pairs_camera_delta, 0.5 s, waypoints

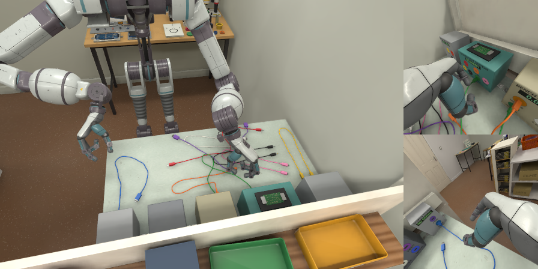R -415 77 965, 47 87 13, -83 49 -25, 28, tips 21 24 153, 22 91 155, 9 54 92. L 158 169 969, -18 87 45, -96 -25 9, 14, tips 24 -34 133, 26 -83 135, 9 -55 92. Base. Camera 943, 4 -65 -76

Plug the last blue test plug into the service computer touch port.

R: position x=+69 y=-26 z=+39 rotation rx=-8.4 ry=+9.3 rz=+0.8 grip=-16 thumb thumb_x=+0 thumb_y=+12 thumb_z=-1 index index_x=+2 index_y=-13 index_z=-1 middle middle_x=+0 middle_y=+0 middle_z=+0 | L: position x=-41 y=-16 z=-9 rotation rx=+0.9 ry=+12.8 rz=+13.6 grip=+1 thumb thumb_x=+0 thumb_y=+0 thumb_z=+0 index index_x=+0 index_y=+0 index_z=+0 middle middle_x=+0 middle_y=+1 middle_z=-1 | base forward=+0 left=+0 turn_left=+0.0
